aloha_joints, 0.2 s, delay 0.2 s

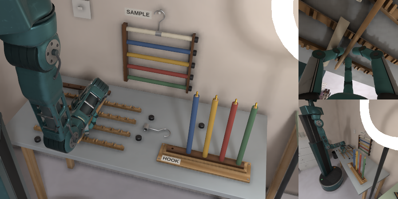R joints -55 0 97 41 -97 92, 192 282 752, -1 0 -100, 84 -54 -1, 23, tips 0 -21 152, 18 10 151, -16 9 151. Torso joints 694. Base. Camera 139 -746 1759, 23 73 -64, 96 -29 2
[-0.953, -0.002, 1.691, 0.710, -1.693, 1.611, 0.16, 0.000, -0.021, 0.152, 0.018, 0.010, 0.151, -0.016, 0.009, 0.151, 0.694, 0.000, 0.000, 0.000]

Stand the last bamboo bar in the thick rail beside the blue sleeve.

[-0.952, -0.002, 1.663, 0.709, -1.670, 1.591, 0.19, 0.000, -0.021, 0.153, 0.018, 0.011, 0.152, -0.020, 0.012, 0.153, 0.694, 0.000, 0.000, 0.000]
